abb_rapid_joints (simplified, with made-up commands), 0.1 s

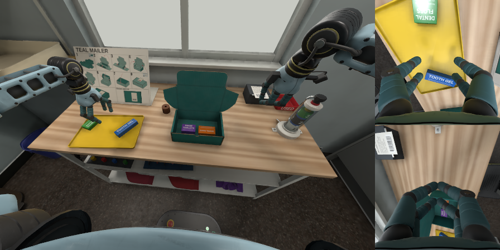R joints 122 56 -106 104 -81 86 47, 508 -243 230, 26 0 -97, -97 0 -26, 0, tips 19 -6 130, 19 7 130, -19 5 130, -19 -8 130. L joints 108 68 -114 80 -81 85 -3, 500 451 97, 0 -1 -100, 98 -22 0, 60, tips 19 38 131, 19 -38 131, -19 -38 131, -19 38 131. Torso joints 606. Base. Head 6 50. Camera 130 8 521, 63 6 -77, 10 -100 0
T_ROB_R: MoveAbsJ [122.3,55.6,-106.2,104.3,-81.1,85.8,46.8], v10, fine, tool0;
T_ROB_R: g_MoveTo 0.0;
T_ROB_R: Set_thumb [18.6,-6.0,130.5];
T_ROB_R: Set_index [18.6,7.1,130.5];
T_ROB_R: Set_middle [-18.6,5.0,130.3];
T_ROB_R: Set_ring [-18.6,-8.2,130.3];
T_ROB_L: MoveAbsJ [108.1,67.6,-113.5,79.5,-81.3,84.7,-2.6], v10, fine, tool0;
T_ROB_L: g_MoveTo 60.1;
T_ROB_L: Set_thumb [18.6,38.2,130.9];
T_ROB_L: Set_index [18.6,-38.1,130.9];
T_ROB_L: Set_middle [-18.6,-38.0,131.1];
T_ROB_L: Set_ring [-18.6,38.1,131.0];
Set_torso [605.9];
Set_base [0.0,0.0,0.0];
Set_head [5.6,50.4];

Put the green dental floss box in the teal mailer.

T_ROB_R: Set_thumb [18.6,-4.6,130.0];
T_ROB_R: Set_index [18.6,4.0,129.5];
T_ROB_R: Set_middle [-18.6,1.7,128.8];
T_ROB_R: Set_ring [-18.6,-4.8,128.8];
T_ROB_L: MoveAbsJ [105.7,68.4,-112.9,68.3,-81.4,84.2,-16.1], v500, fine, tool0;
T_ROB_L: g_MoveTo 60.6;
T_ROB_L: Set_thumb [18.6,38.4,130.9];
T_ROB_L: Set_index [18.6,-38.5,130.9];
T_ROB_L: Set_middle [-18.6,-38.3,131.1];
T_ROB_L: Set_ring [-18.6,38.5,131.0];
Set_base [-0.1,-0.2,0.0];
